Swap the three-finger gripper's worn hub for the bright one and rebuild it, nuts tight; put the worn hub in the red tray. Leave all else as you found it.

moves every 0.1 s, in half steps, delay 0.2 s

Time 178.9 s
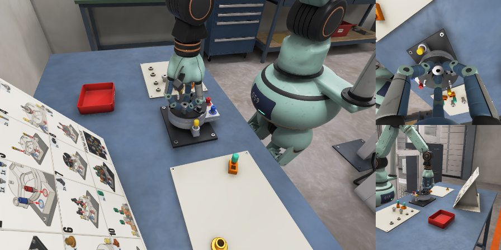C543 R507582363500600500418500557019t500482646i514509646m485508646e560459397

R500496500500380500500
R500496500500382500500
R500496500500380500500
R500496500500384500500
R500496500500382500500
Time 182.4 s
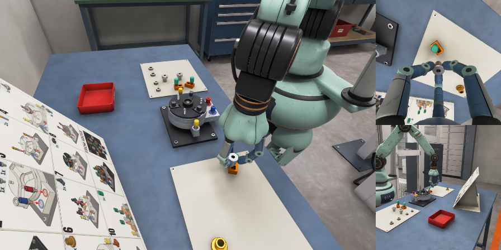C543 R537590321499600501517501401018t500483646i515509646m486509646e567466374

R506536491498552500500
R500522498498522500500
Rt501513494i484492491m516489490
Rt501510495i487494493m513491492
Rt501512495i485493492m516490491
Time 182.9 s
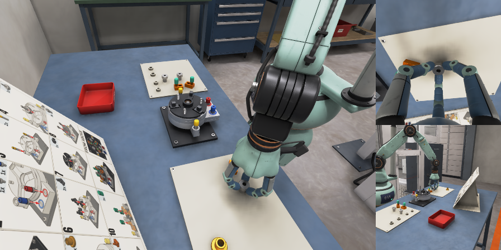C543 R543601313500600500462500408018t500483646i515509646m486509646e567473365

Rt501511495i486493493m515491492
Rt501509496i489494494m512492493
Rt500503498i496498498m504497498
Rt500499500i501501500m499501500
Rt500497500i503502500m497502500
Rt500495500i504502500m496502500
Rt500489500i510505500m490505500
Ri508504500
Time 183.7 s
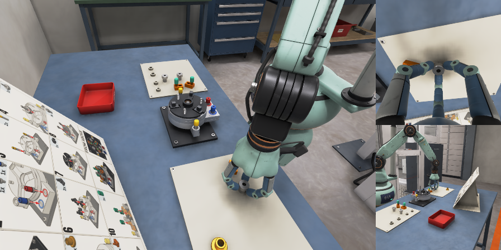C543 R543601313500600500462500408024t500480646i517511646m483510646e567473365

Rt500494500m494503500
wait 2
Rt500500501
hold
R500496500
R500484500500502500500
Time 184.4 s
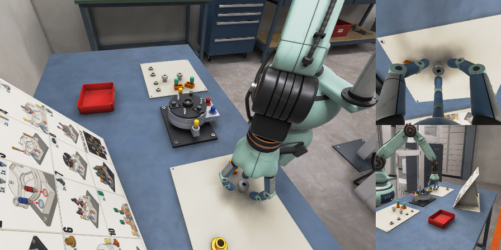C543 R542601313500600500462500408043t500470646i525515646m475514646e566473365

R500472502500504500500
R494454511500508500500
R485440526500512500500
R468446557500512500500
R452456587500514500500
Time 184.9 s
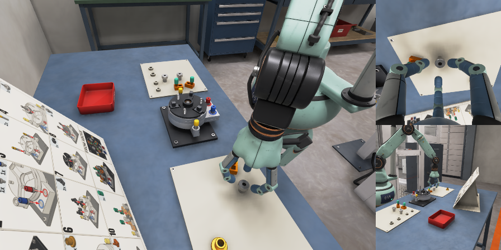C543 R542593314500600500458499409043t500471647i526515646m475514646e568470368

R443464604500514498500
R443470606502512498500
R443474608502512500500
R441474607502514500500
R441474607502514500500
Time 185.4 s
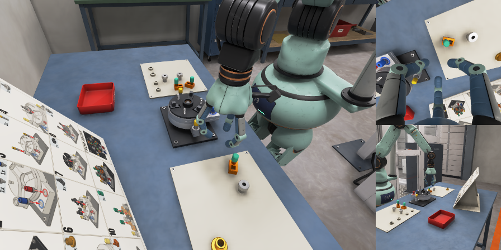C543 R528582339500600499447500415043t500471647i526515646m475514646e567460386

R441478607502512500500
R446490602502512500500
R452504591502514500500
R467526561502514500500
R483542528504512501500
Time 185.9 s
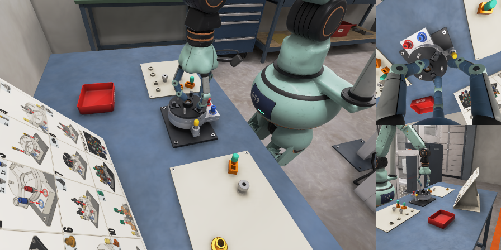C543 R512577367500600499437499422043t500471647i526515646m475514646e566455400

R495540507
R500528500
R500516500500500502500
hold
hold
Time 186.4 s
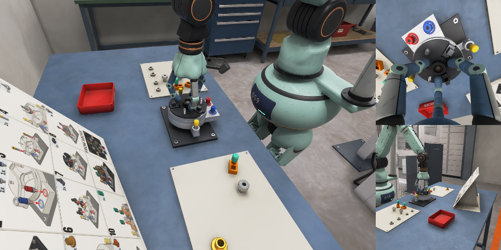C543 R509586373500600500432500427043t500471647i526515646m475514646e560458400

R500500500
Rt500506500i497498501m503498501
hold
Rt500506499i496498500m504498500
Rt500506500i495497500m505497500
Rt500506500i495497500m505497500
Rt500502500i496497500m505497500
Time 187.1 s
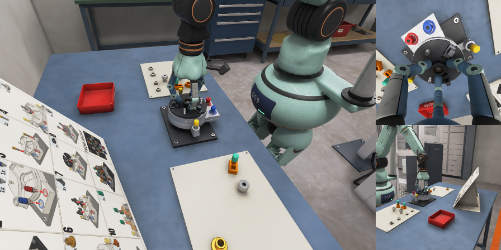C543 R509586373500600500432500427035t500476647i523514647m477513647e560458400

Rt500499500i499499500m505497500
Rt500507497i492495496m508496496
Rt500514494i484491492m515492492
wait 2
Rm514492493
R500496500i484491492m514491492
R500486500t500513494
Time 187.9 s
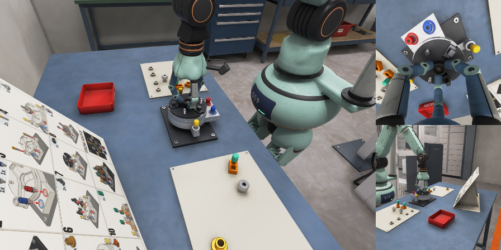C543 R509586373500600500432500427026t500480647i519511647m482510647e560458400

R500474500i484490491
R500468500t500514494i483490491m515491492
R500468498i482489491m516491491
R501464496t500516492i481488489m519490489
R502460490t500517492i480488488m520489488
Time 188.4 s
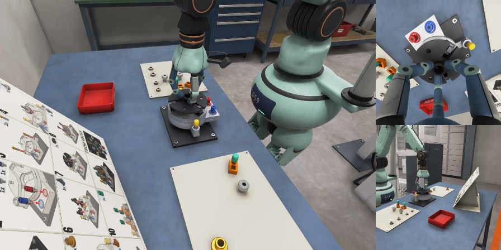C543 R509581373500600500432500427026t500481646i519511646m482510646e563457402

R505464462
R509476426m519489489
R514502397
R518528385
R517540379
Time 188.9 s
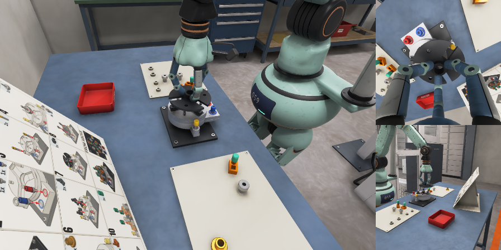C543 R511573362499600500432500427025t500481646i519511646m482510646e567455401

R517540379
R519540379
R518546383
R514564405
R510580433
